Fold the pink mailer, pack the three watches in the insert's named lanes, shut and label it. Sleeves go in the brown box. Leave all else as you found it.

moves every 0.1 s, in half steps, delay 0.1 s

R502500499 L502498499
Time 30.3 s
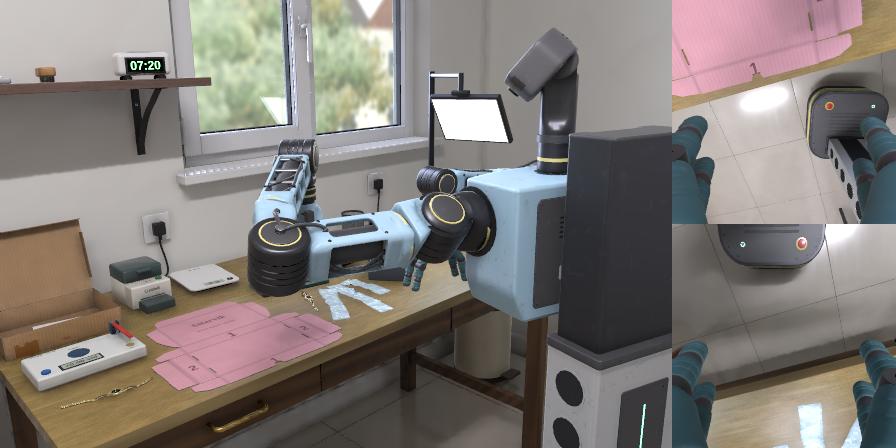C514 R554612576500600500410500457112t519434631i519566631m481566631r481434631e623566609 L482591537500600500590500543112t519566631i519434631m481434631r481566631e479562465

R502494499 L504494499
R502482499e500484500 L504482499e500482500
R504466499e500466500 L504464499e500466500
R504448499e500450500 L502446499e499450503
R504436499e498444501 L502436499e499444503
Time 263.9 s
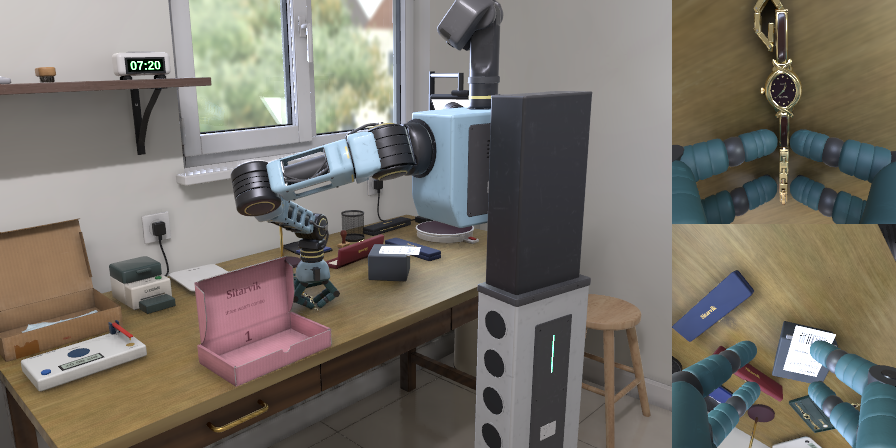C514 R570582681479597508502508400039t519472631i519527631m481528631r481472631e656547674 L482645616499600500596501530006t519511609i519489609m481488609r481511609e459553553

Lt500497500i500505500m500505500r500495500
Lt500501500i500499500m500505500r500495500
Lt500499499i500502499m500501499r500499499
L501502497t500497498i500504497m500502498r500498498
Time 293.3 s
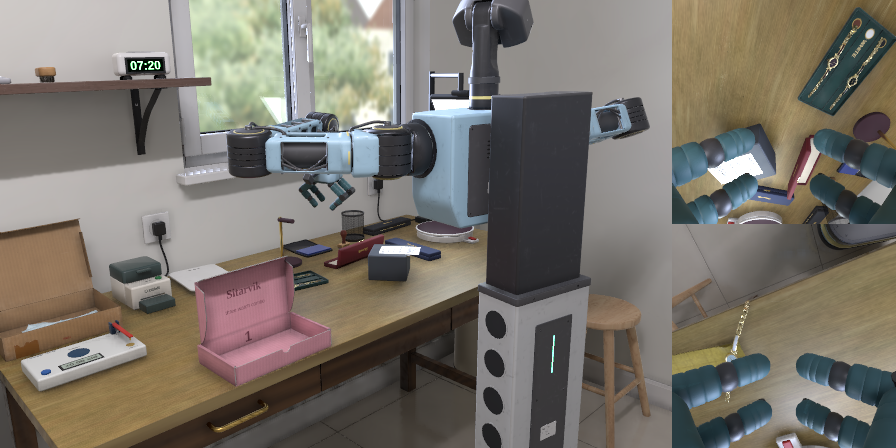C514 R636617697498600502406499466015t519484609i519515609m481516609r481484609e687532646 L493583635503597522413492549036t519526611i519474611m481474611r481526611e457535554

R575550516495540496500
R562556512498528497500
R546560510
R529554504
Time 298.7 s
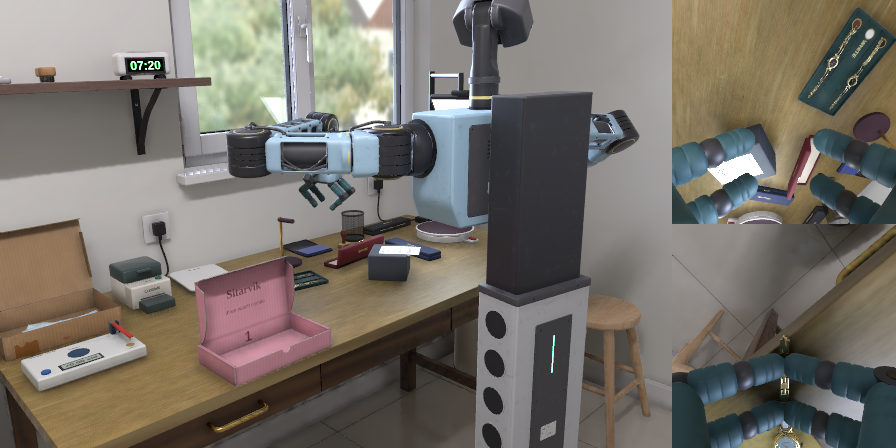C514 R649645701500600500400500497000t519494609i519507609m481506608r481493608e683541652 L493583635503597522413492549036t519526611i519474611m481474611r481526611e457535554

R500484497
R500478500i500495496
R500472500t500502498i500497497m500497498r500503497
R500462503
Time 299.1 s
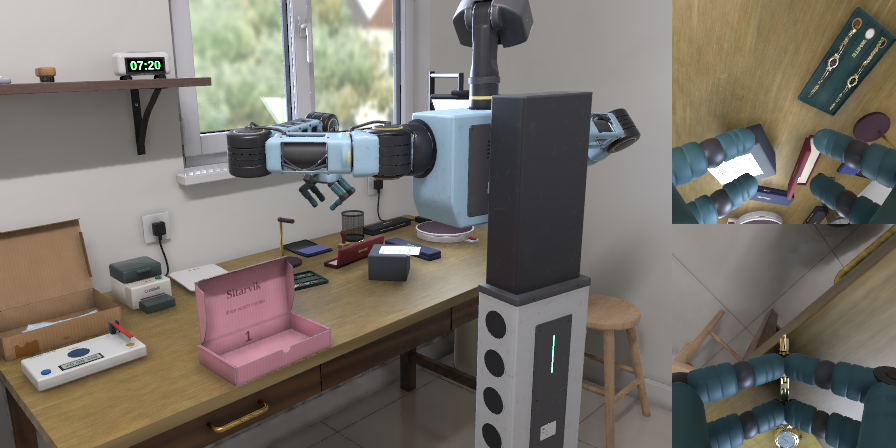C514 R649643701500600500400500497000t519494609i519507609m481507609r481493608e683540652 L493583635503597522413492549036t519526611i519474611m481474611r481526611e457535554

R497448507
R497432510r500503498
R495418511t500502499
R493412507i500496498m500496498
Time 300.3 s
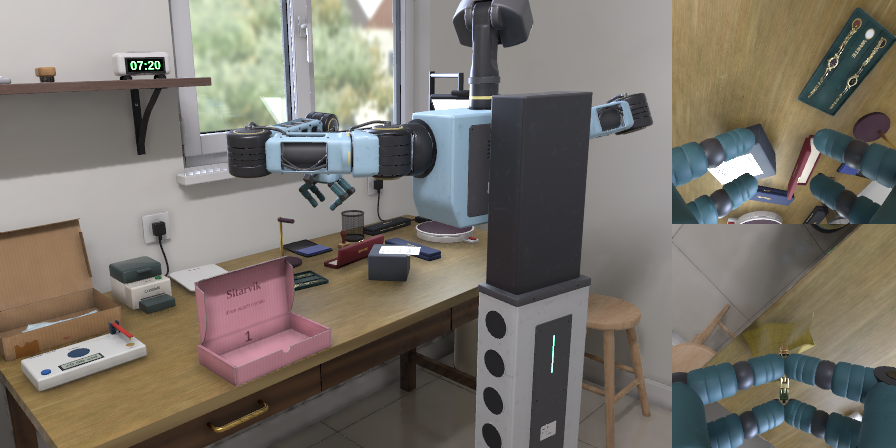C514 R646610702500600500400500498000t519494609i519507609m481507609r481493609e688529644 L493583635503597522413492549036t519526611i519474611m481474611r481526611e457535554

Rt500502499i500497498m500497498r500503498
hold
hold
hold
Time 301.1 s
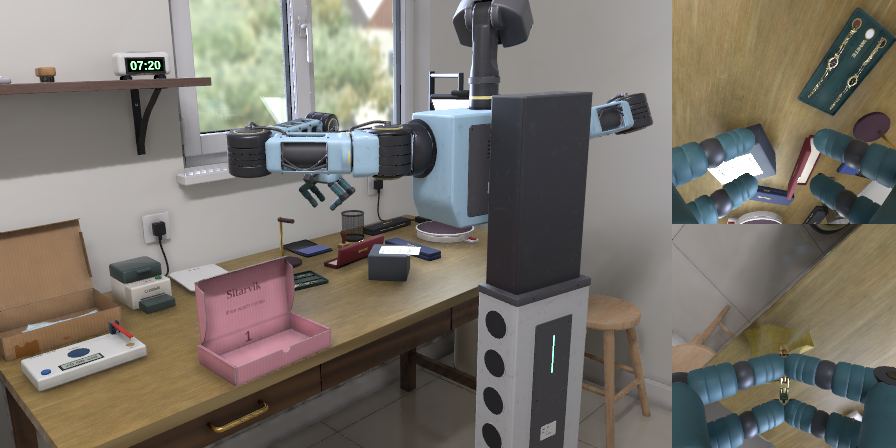C514 R646610702500600500400500498000t519494609i519507609m481507609r481493609e688529644 L493583635503597522413492549036t519526611i519474611m481474611r481526611e457535554

hold
hold
hold
R503490500501496502500
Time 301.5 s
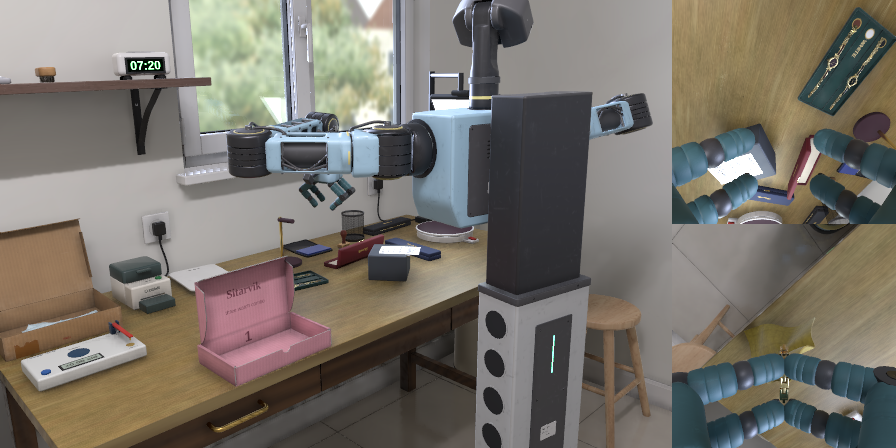C514 R645610703500600500400500497000t519494609i519507609m481507609r481493609e688529644 L493583635503597522413492549036t519526611i519474611m481474611r481526611e457535554

R505480507504490502500
R511474516506486501500
R517476525506486501500
R523484530506486501500
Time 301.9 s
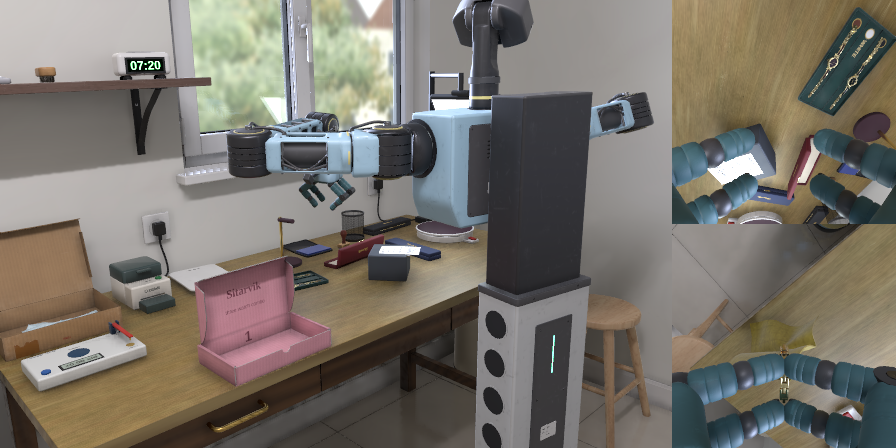C514 R646607704500600502400500492000t519494609i519507609m481507609r481493609e688528643 L493583635503597522413492549036t519526611i519474611m481474611r481526611e457535554

R527492532507486500500
R531496534507486500500
R531498534507486500500
R530500533507486500500
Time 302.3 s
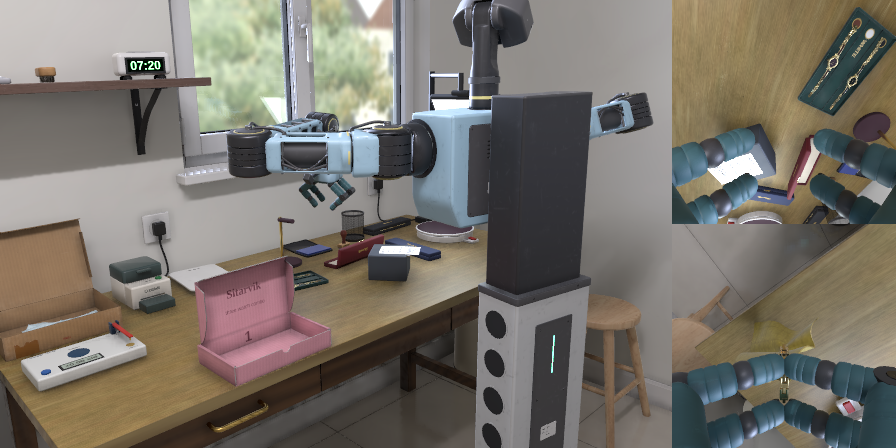C514 R651606710499600505401500484000t519494609i519507609m481507609r481493609e688529643 L493583635503597522413492549036t519526611i519474611m481474611r481526611e457535554

R527500528508486501500
R522500524508486501500
R517498517507486500500
hold
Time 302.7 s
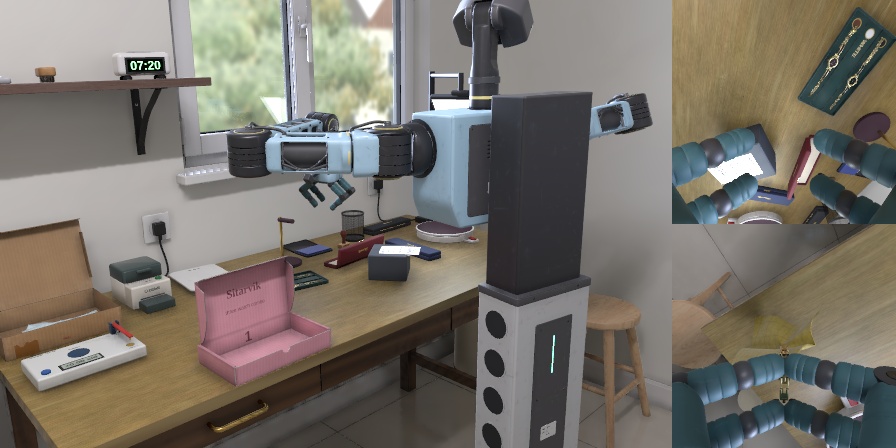C514 R655606716497600509403500476000t519494609i519507609m481507609r481493609e688529644 L493583635503597522413492549036t519526611i519474611m481474611r481526611e457535554

hold
hold
hold
hold
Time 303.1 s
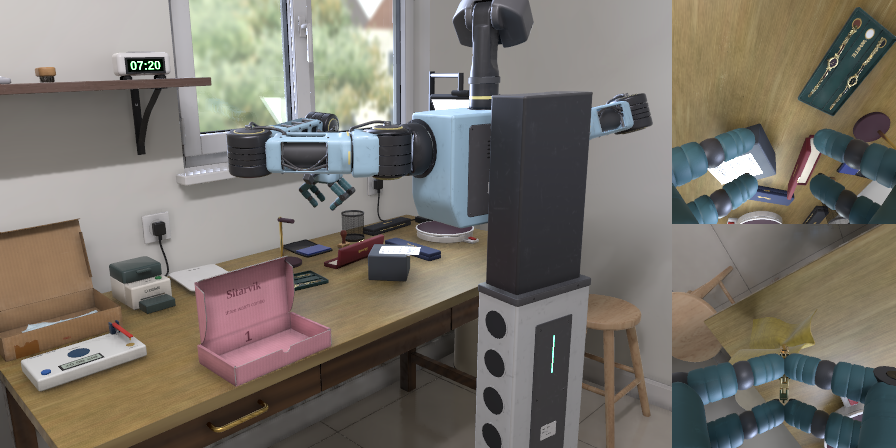C514 R656606716498599510404500473000t519494609i519507609m481507609r481493609e688529644 L493583635503597522413492549036t519526611i519474611m481474611r481526611e457535554

hold
hold
R509504506
R515510511501500502500
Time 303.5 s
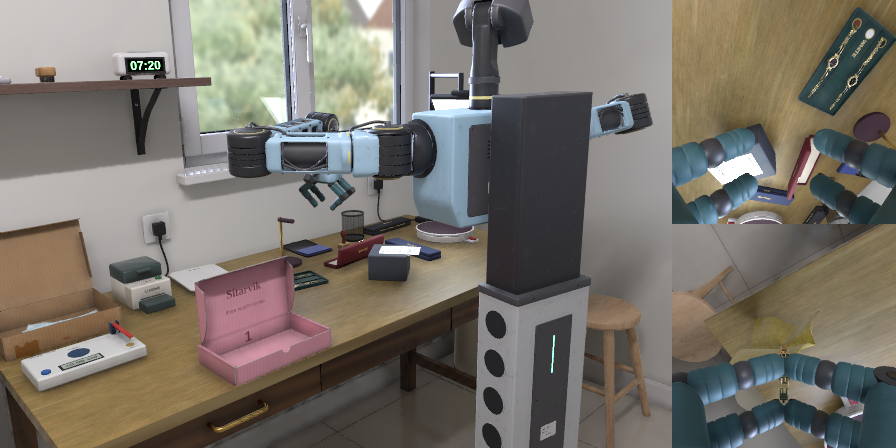C514 R656606716498599510404500473000t519494609i519507609m481507609r481493609e688529644 L493583635503597522413492549036t519526611i519474611m481474611r481526611e457535554

R509518509
R497520502503502500500
R485522496503504500500
R478522493506504501500
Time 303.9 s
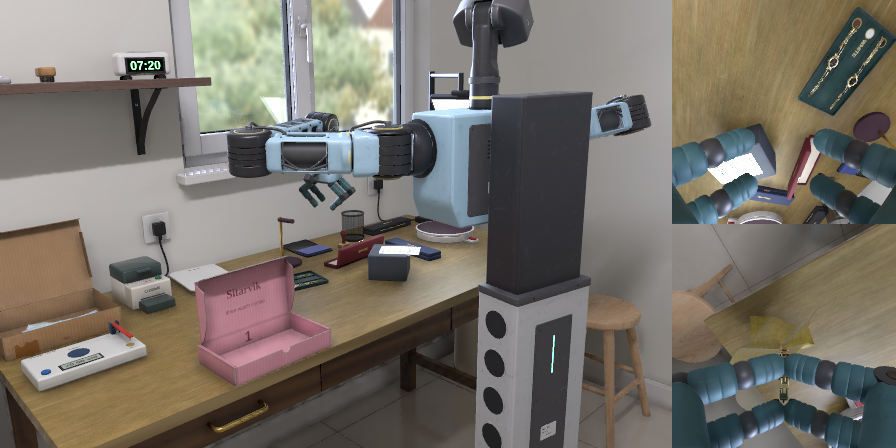C514 R657609718497599511403500474000t519494609i519507609m481507609r481493609e687530645 L493583635503597522413492549036t519526611i519474611m481474611r481526611e457535554

R476522490506504501500
R476524490506504501500
R474522491504504502500
R474522494504504502500
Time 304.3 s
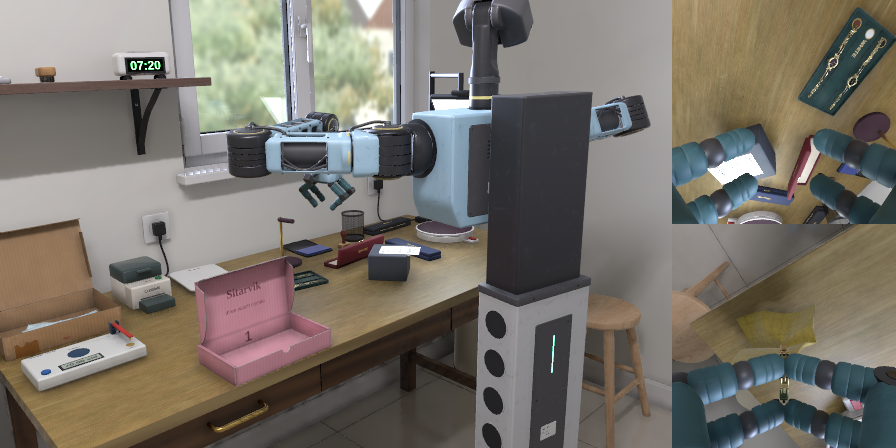C514 R653613717497599513403500476000t519494609i519507609m481507609r481493609e687531645 L493583635503597522413492549036t519526611i519474611m481474611r481526611e457535554

R472522495504504502500
R472522495506504501500
R472520495
R471520496504504502500
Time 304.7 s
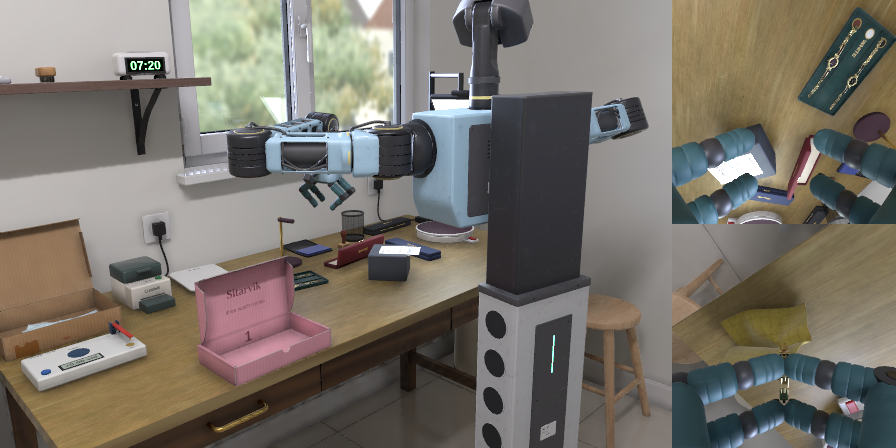C514 R649617717496599516402500479000t519494609i519507609m481507609r481493609e686532647 L493583635503597522413492549036t519526611i519474611m481474611r481526611e457535554

R473520499504506502500
R475522506504508499500
R477522509504508499500
R478522510504508499500
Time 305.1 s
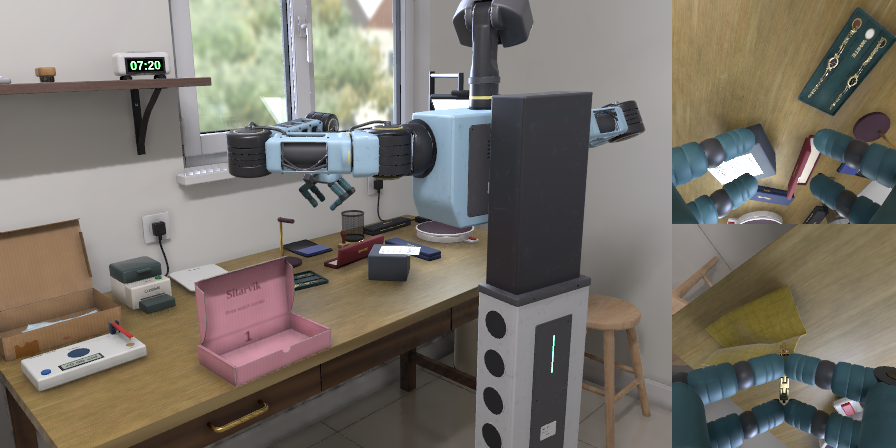C514 R645621717497598518402500482000t519494609i519507609m481507609r481493609e685534649 L493583635503597522413492549036t519526611i519474611m481474611r481526611e457535554

R478522510506508501500
R477522509504508502500
R482524505501508502500
R488526504497506500500
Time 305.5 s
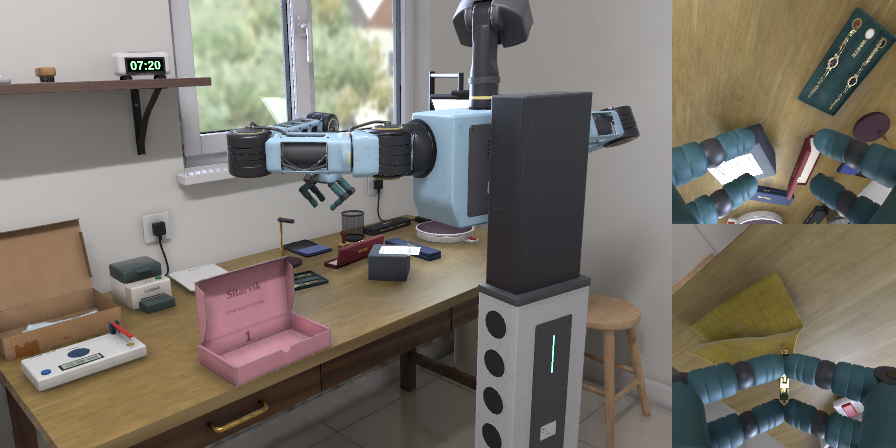C514 R641624719497598520401500486000t519494609i519507609m481507609r481493609e683538651 L493583635503597522413492549036t519526611i519474611m481474611r481526611e457535554

R491530501496506498500
R493528500496506498500
R494520499497504500500
hold
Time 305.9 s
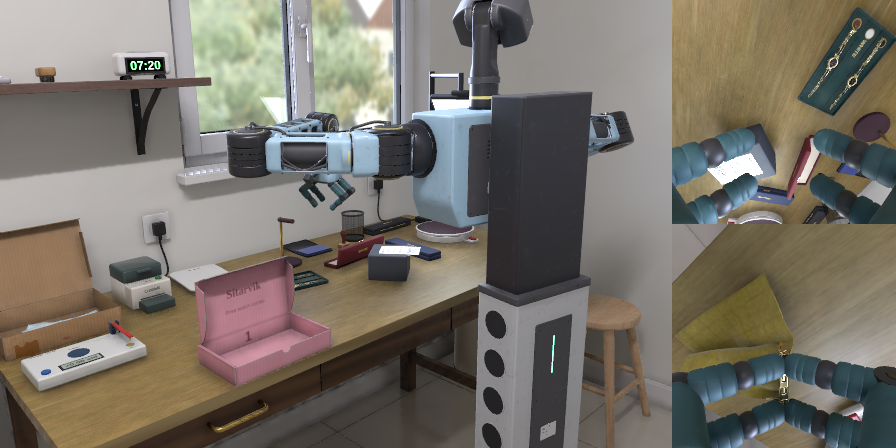C514 R639629720498598518401500490000t519494609i519507609m481507609r481494608e681542654 L493583635503597522413492549036t519526611i519474611m481474611r481526611e457535554

Rt500502498i500496497m500496497r500503498
Rm500495497r500504498
Rt500503498i500495497
Rr500504498
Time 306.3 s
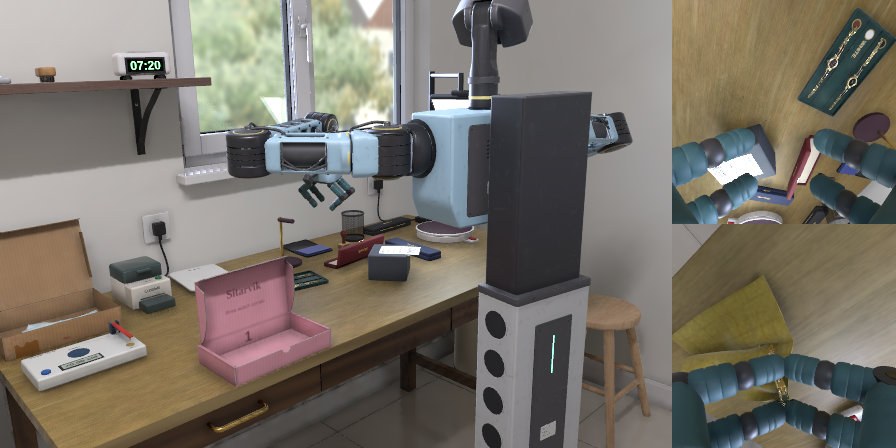C514 R639629720498598518400500490000t519494608i519506608m481507608r481494607e681542655 L492583635503597522413492549036t519526611i519474611m481474611r481526611e457535554

hold
R504500495
R506490491497494500500t500501500i500499499m500497499r500501500
R509478484494488499500t500500499
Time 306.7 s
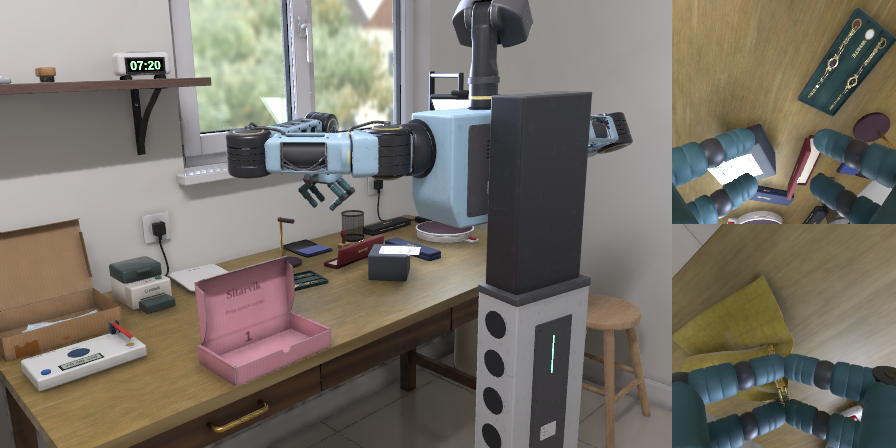C514 R639629720498598518401500490000t519494608i519506608m481507608r481494607e681542654 L492583635503597522413492549036t519526611i519474611m481474611r481526611e457535554

R508468480494484499500t500500499i500500499
R505464479494480499500i500499499
R503470481493472497500t500501500
R502476482492462499500
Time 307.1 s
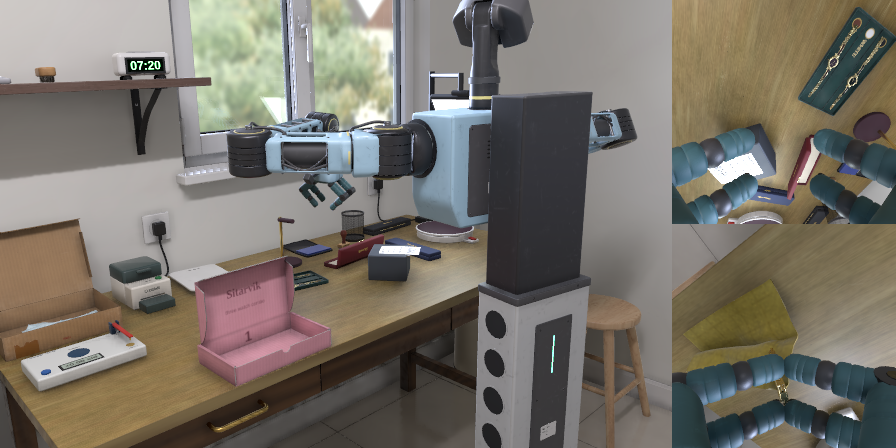C514 R640625717497599515402500481000t519493608i519507608m481507609r481493608e683539653 L493583635503597522413492549036t519526611i519474611m481474611r481526611e457535554

R502482482490458497500
R502484482492456499500
R502484482493454497500
R500484483493454497500
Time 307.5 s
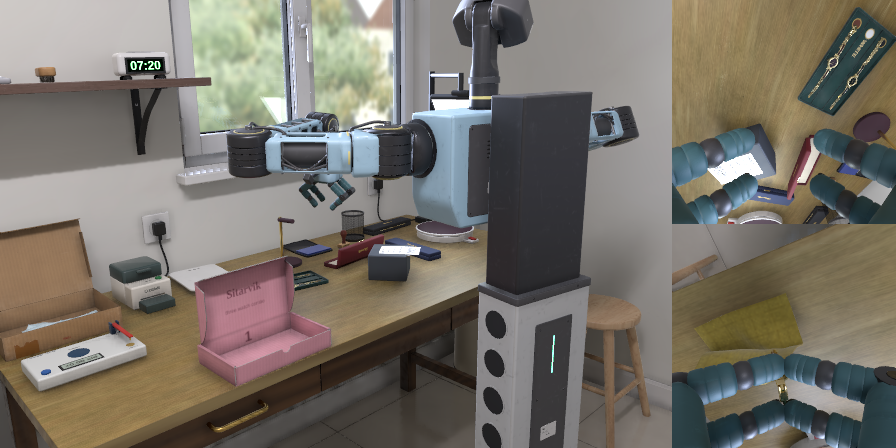C514 R640622714496600509409500459000t519494609i519507608m481507609r481493608e683538652 L493583635503597522413492549036t519526611i519474611m481474611r481526611e457535554

R499488484494454495500
R499494484494454495500
R497498485494454495500
R499500484494454495500i500498499m500498499
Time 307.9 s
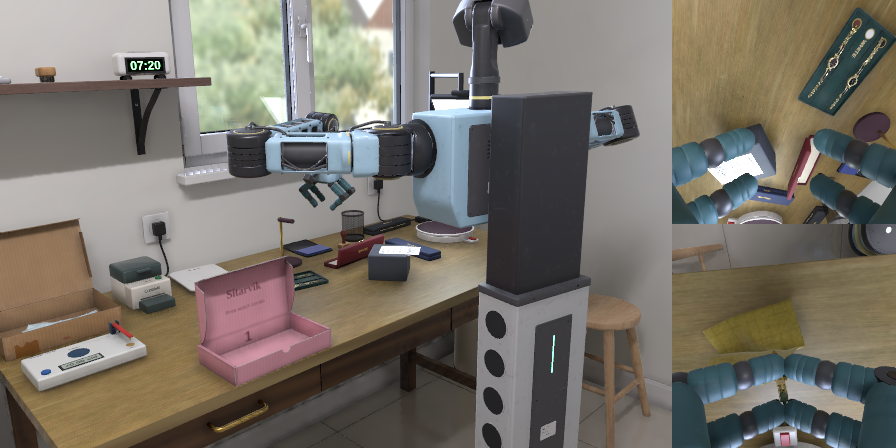C514 R640621712497600505423500436000t519494609i519507608m481507609r481493608e684537651 L493583635503597522413492549036t519526611i519474611m481474611r481526611e457535554

R499500484494452495500
R500504483494456495500
R503510481497466495500
R507518475499476498500
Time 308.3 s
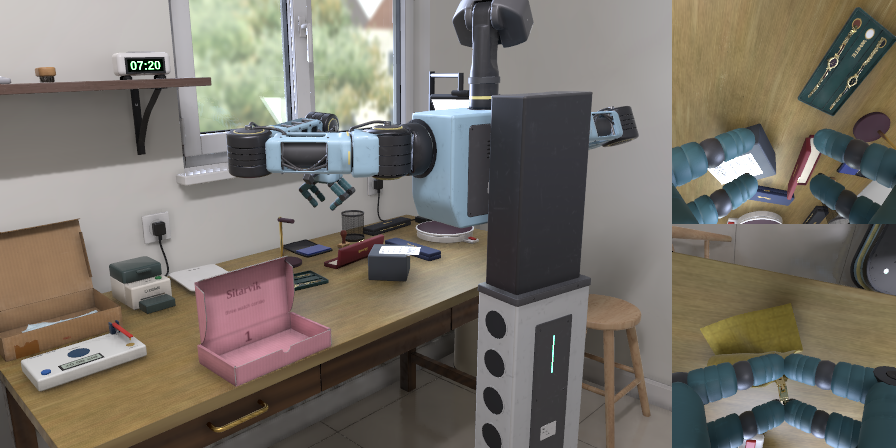C514 R640621709499600501442500419000t519494609i519507608m481507609r481493608e683538652 L493583635503597522413492549036t519526611i519474611m481474611r481526611e457535554

R511522473500484500500
R512522472500488500500
R515522472
R517520471500496500500
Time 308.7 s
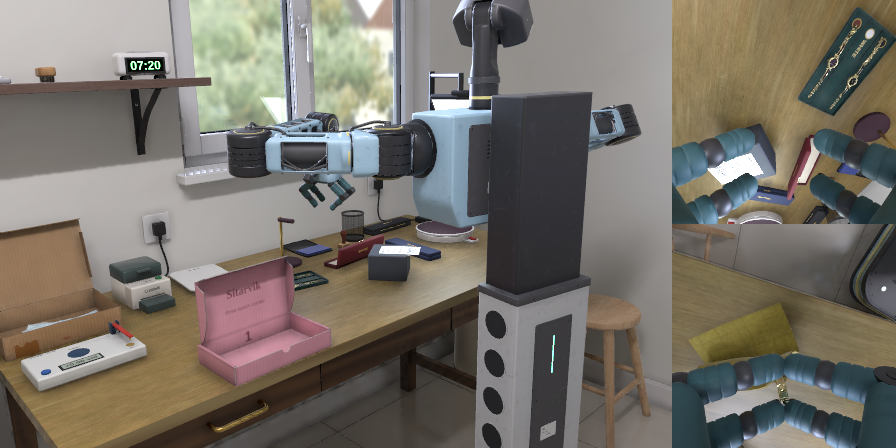C514 R642625705500600500450500413000t519494609i519507608m481507609r481493608e684537651 L493583635503597522413492549036t519526611i519474611m481474611r481526611e457535554

R517520471
R516518474
R509512481
R505506489
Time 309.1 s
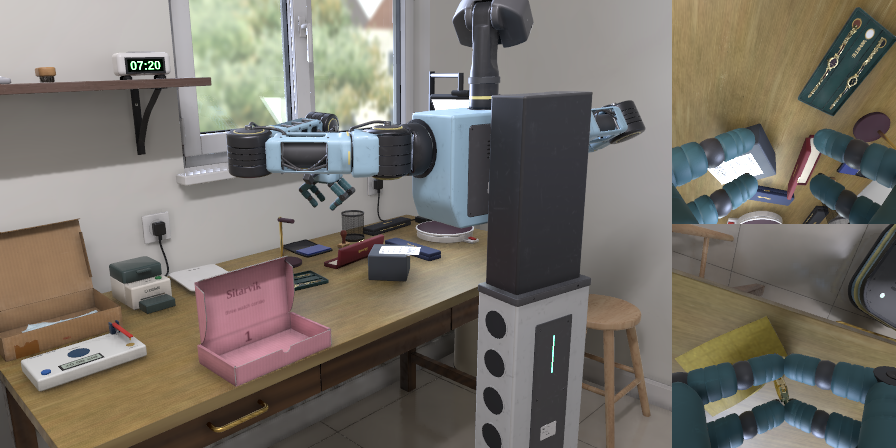C514 R644628701499600500451500413000t519494609i519507608m481507609r481493608e685535649 L493583635503597522413492549036t519526611i519474611m481474611r481526611e457535554

hold
hold
hold
hold
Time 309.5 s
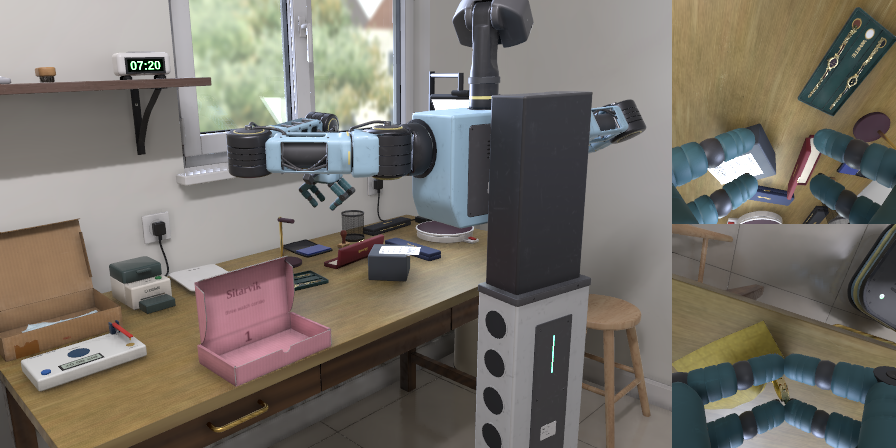C514 R645629701499600500451500413000t519494609i519507608m481507609r481493608e685534649 L493583635503597522413492549036t519526611i519474611m481474611r481526611e457535554

hold
hold
L499500498500522500500
L499500498500544500500
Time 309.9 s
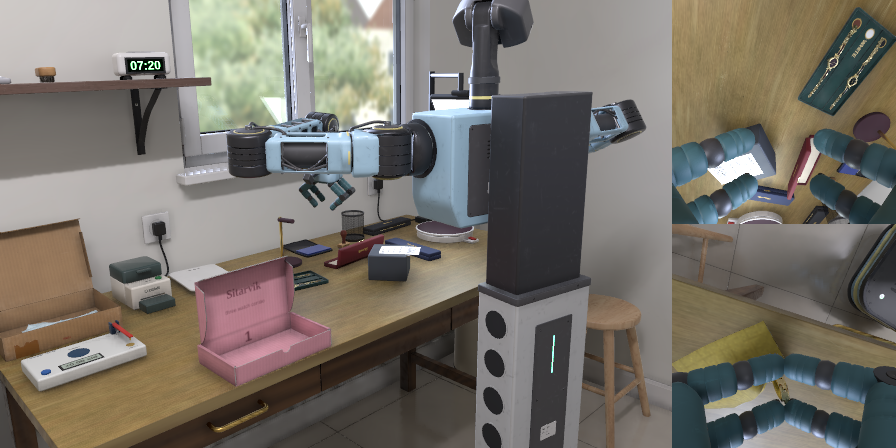C514 R645629701499600500451500413000t519494609i519507608m481507609r481493608e685534649 L493583635503597522413492549036t519526611i519474611m481474611r481526611e457535554

L499500498500560500500
L499498498500568500500
L499498498500570500500
L499500498500566500500
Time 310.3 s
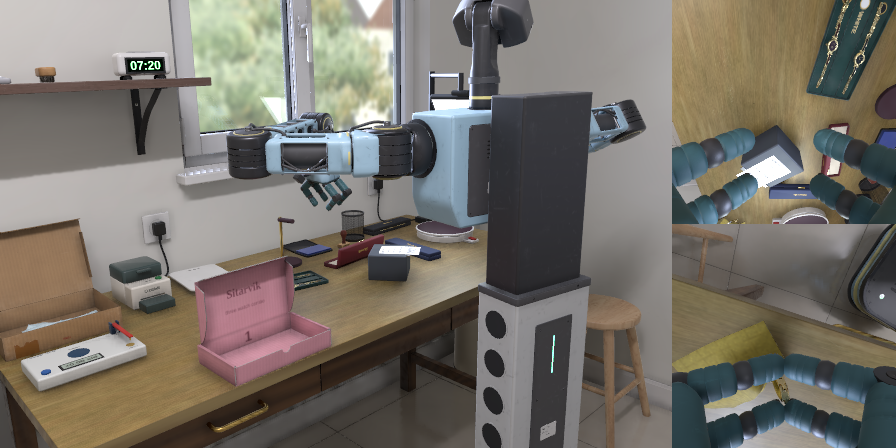C514 R645629701499600500451500413000t519494609i519507608m481507609r481493608e685534649 L493583635510598519434492575036t519526611i519474611m481474611r481526611e457536554

L499500498502548499500
hold
hold
hold
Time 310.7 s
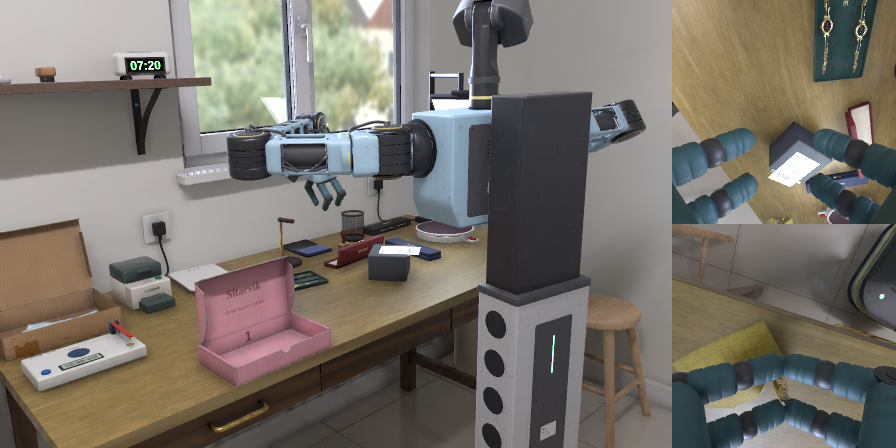C514 R645629701499600500451500413000t519494609i519507608m481507609r481493608e685534649 L493583635515597517455492589036t519526611i519474611m481474611r481526611e457536555

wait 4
L499500496
hold
hold
hold
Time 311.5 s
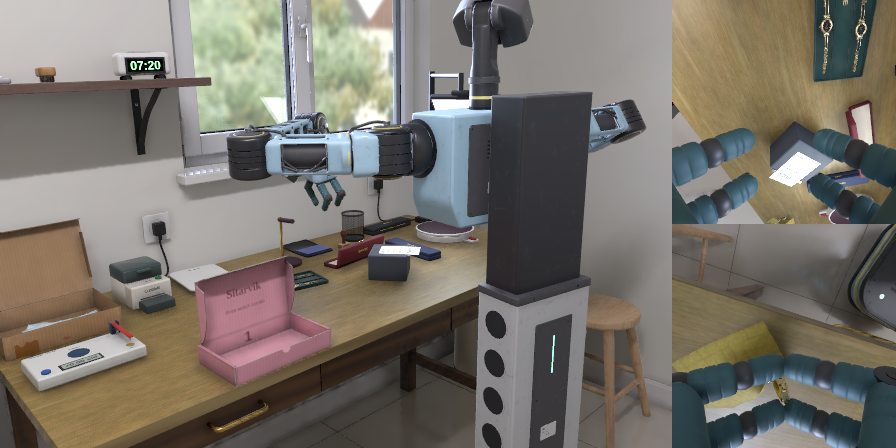C514 R645629701499600500451500413000t519494609i519507608m481507609r481493608e685534649 L492583635515597517455492589036t519526611i519474611m481474611r481526611e457536554

R499490498
R499482498
R497474500
R497472500
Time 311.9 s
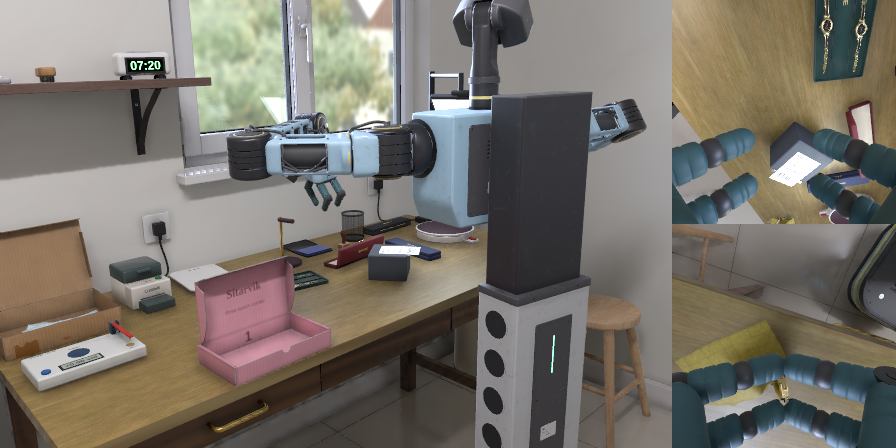C514 R645627701500600500451500413000t519494609i519507608m481507609r481493608e685534648 L492583635515597517455492589036t519526611i519474611m481474611r481526611e457536554

R496472501
R496472501e505502494
R496474501
R494476502
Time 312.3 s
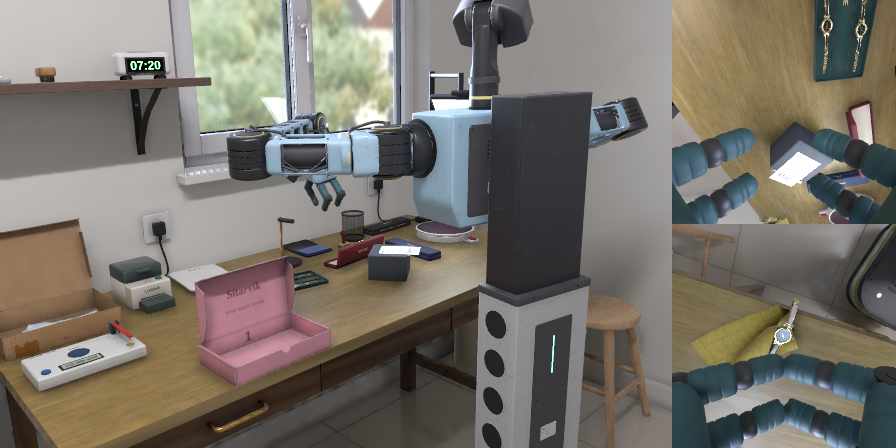C514 R644622701499600500451500413000t519494609i519507608m481507609r481493608e686533647 L492583635515597517455492589036t519526611i519474611m481474611r481526611e457536554

R491476501
R490476502
R488478501
R488478501
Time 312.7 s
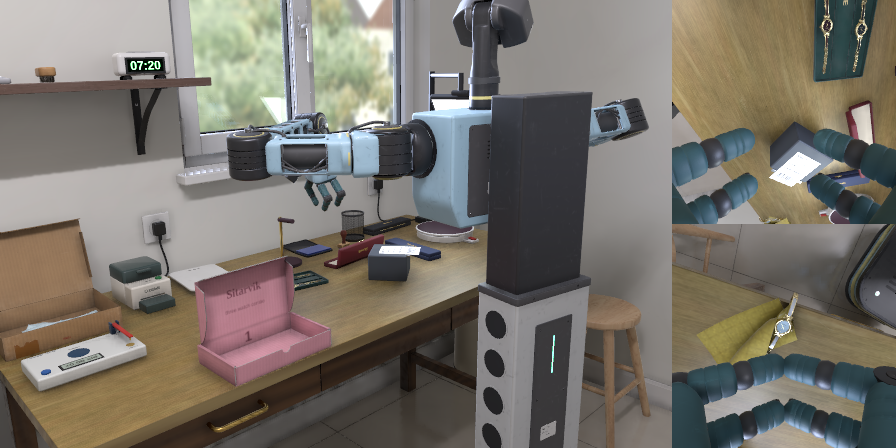C514 R643619702500600500451500413000t519494609i519507608m481507609r481493608e686533647 L492583635515597517455492589036t519526611i519474611m481474611r481526611e457536554

R488478501
R491478501
R490478502
R488480501
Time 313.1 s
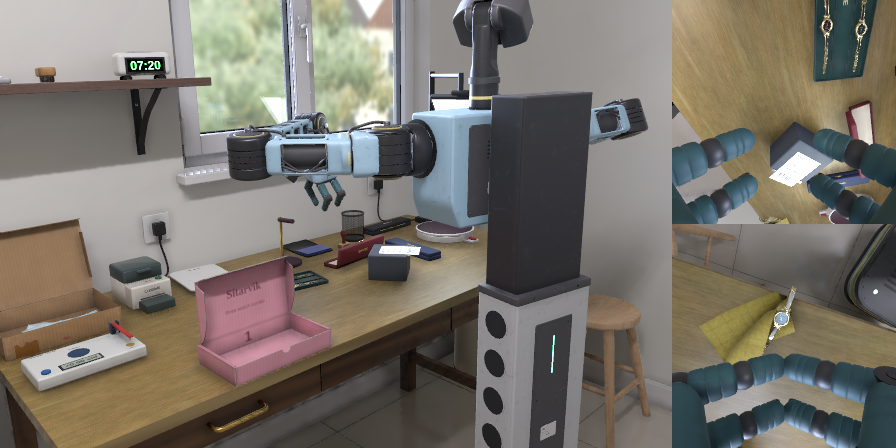C514 R641616702500600500451500413000t519494609i519507608m481507609r481493608e686533647 L492583635515597517455492589036t519526611i519474611m481474611r481526611e457536554

R487480499
R487482499
R487480499
R488482501
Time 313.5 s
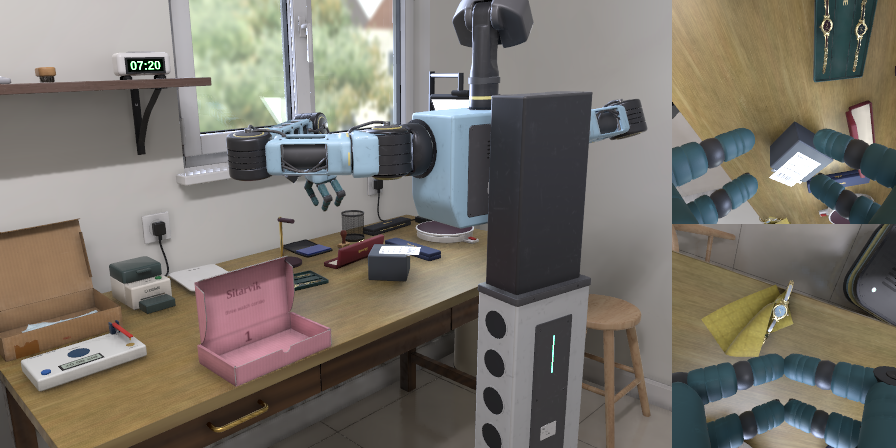C514 R639613703500600500451500413000t519494609i519507608m481507609r481493608e686533647 L492583635515597517455492589036t519526611i519474611m481474611r481526611e457536554

R492486499
hold
hold
hold
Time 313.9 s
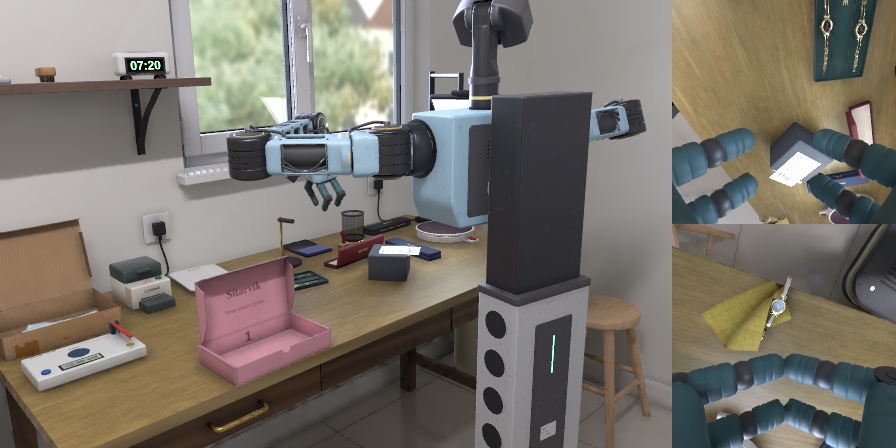C514 R638611703500600500451500413000t519494609i519507608m481507609r481493608e686533647 L492583635515597517455492589036t519526611i519474611m481474611r481526611e457536554

hold
Rt500499502i500500502m500500501r500500502
Rt500490513i500512515m500512514r500488515
Rt500469523i500534524m500535524r500465524
Rt500451520i500551520m500552520r500448520
Rt500451509i500548510m500548510r500452510
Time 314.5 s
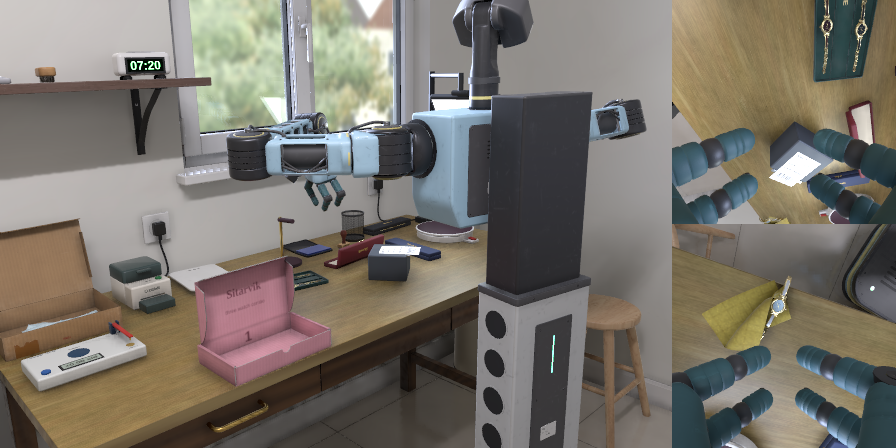C514 R638611703500600500451500413032t519475627i519524627m481524627r481476627e686533647 L492583635515597517455492589036t519526611i519474611m481474611r481526611e457536554

hold
Ri500516498m500516498r500484498
Ri500507498
hold
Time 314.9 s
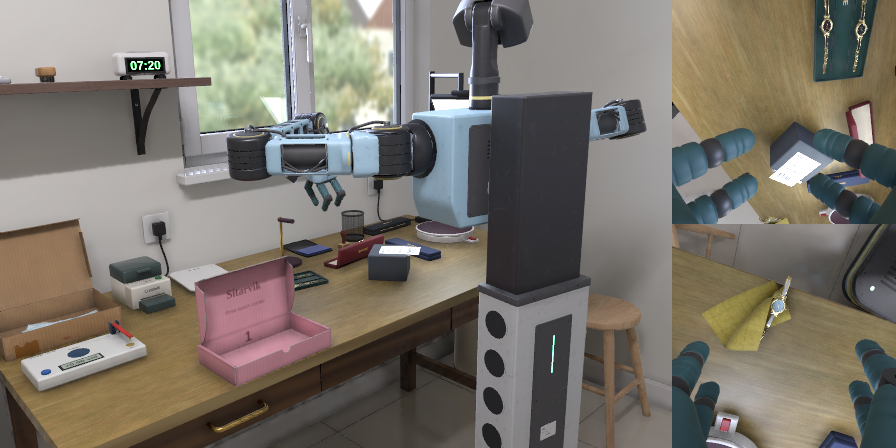C514 R638611703500600500451500413112t518435631i519564632m481564632r481436632e686533647 L492583635515597517455492589036t519526611i519474611m481474611r481526611e457536554

R499498498
Ri500501500
R496498498 B500499500
R495500496 B500498500
R494500495 B500497500
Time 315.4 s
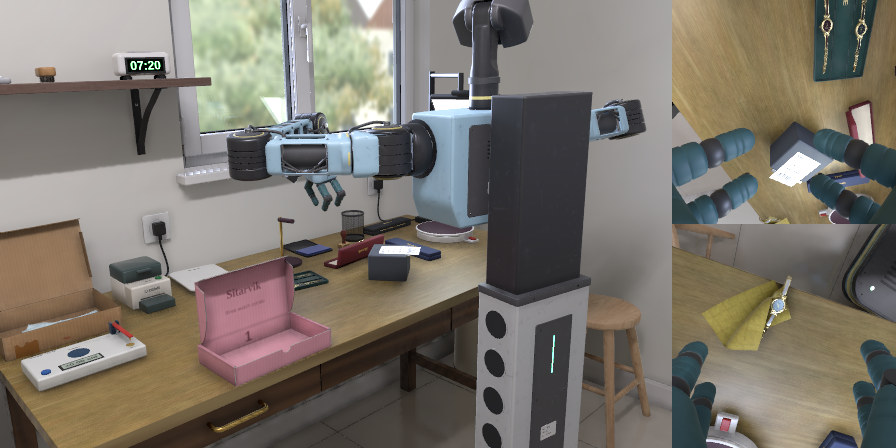C514 R638611703500600500451500413112t518434631i519566631m481566631r481434631e686533648 L493583635516597517455492589036t519526611i519474611m481474611r481526611e457536555

R494500495 B500496500
R493498493 B500495500
R490498492 B500495500
R489498491 B499495500
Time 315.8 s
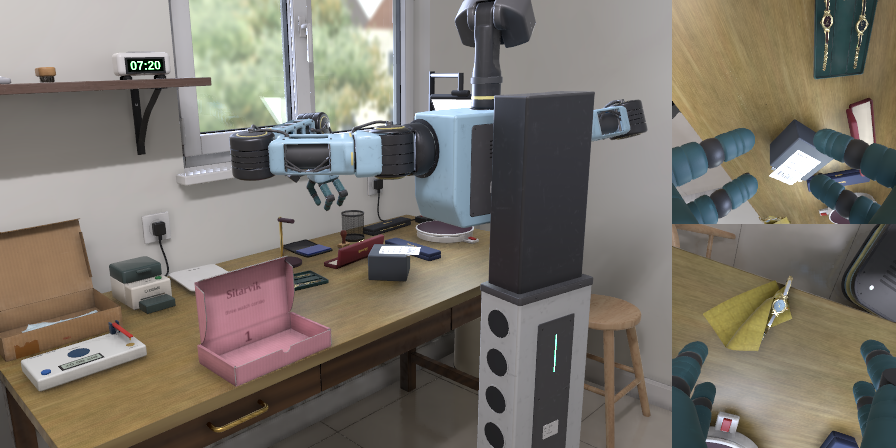C514 R638611703500600500451500413112t518434631i519566631m481566631r481434631e687533649 L494583636515597517455492589036t519526611i519474611m481474611r481526611e458536555

R486498490 B499494500
R485498489 B500493500
R483500490 B500493500
R483500493 B500492500
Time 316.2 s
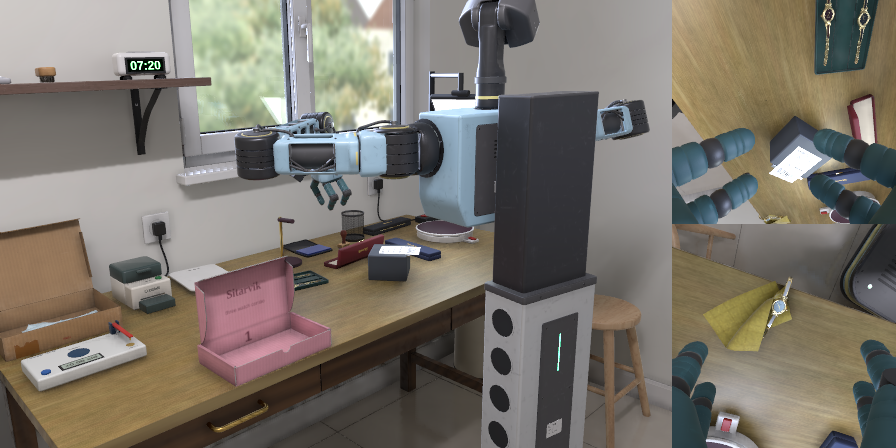C514 R638611703500600500451500413112t518434631i519566631m481566631r481434631e689533650 L497583637515597517455492589036t519526611i519474611m481474611r481526611e461536557

R480500489 B499491500
R481498487 B499491500
R480498485 L500498497 B500491500
R477498484 B500490500
